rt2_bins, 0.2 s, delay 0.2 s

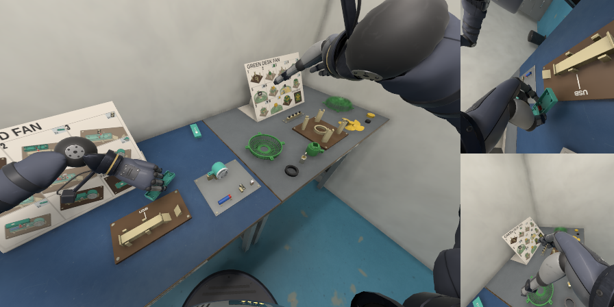R 524 -173 383, 68 39 -61, 61 -77 19, 96, tips 15 -12 123, 21 106 124, 4 106 125, -13 107 122, -28 104 102. L 423 223 65, 41 -20 -89, 45 89 1, 17, tips 15 -25 124, 15 -68 125, 6 -45 63, -10 -42 56, -22 -42 51. Base. Camera 131 -3 504, 70 -3 -72, -4 -100 0

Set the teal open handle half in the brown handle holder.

0 128 128 128 128 128 128 0 128 128 128 128 128 128 128 128 128 128 128 128 128 128 128 103 134 127 128 129 100 251 128 128 128 128 128 128 128 128 128 128 128 128 128 128 128 128 128 128
